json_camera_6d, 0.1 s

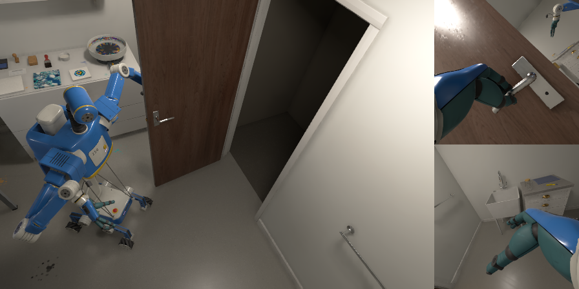R -500 331 1253, 68 24 69, 20 85 -49, 96, tips 15 -12 123, 21 106 124, 4 106 125. L -434 -288 1986, 32 94 10, -42 5 91, 0, tips 17 -34 126, 23 -47 123, 6 -47 124. Base. Camera 2451, 13 -61 -78
{"right": {"position": [-0.500, 0.331, 1.253], "rotation": [0.703, -0.474, -0.531, 0.203, 0.848, -0.489], "gripper": 0.096, "thumb": [0.015, -0.012, 0.123], "index": [0.021, 0.106, 0.124], "middle": [0.004, 0.106, 0.125]}, "left": {"position": [-0.434, -0.288, 1.986], "rotation": [-0.850, 0.334, -0.408, -0.416, 0.050, 0.908], "gripper": 0.000, "thumb": [0.017, -0.034, 0.126], "index": [0.023, -0.047, 0.123], "middle": [0.006, -0.047, 0.124]}, "base": [0.000, 0.000, 0.000]}

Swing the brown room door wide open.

{"right": {"position": [-0.499, 0.334, 1.253], "rotation": [0.703, -0.471, -0.532, 0.202, 0.850, -0.486], "gripper": 0.096, "thumb": [0.015, -0.012, 0.123], "index": [0.021, 0.106, 0.124], "middle": [0.004, 0.106, 0.125]}, "left": {"position": [-0.431, -0.294, 1.981], "rotation": [-0.850, 0.337, -0.405, -0.417, 0.041, 0.908], "gripper": 0.000, "thumb": [0.019, -0.072, 0.108], "index": [0.019, -0.036, 0.117], "middle": [0.005, -0.040, 0.119]}, "base": [-0.029, 0.024, -0.030]}
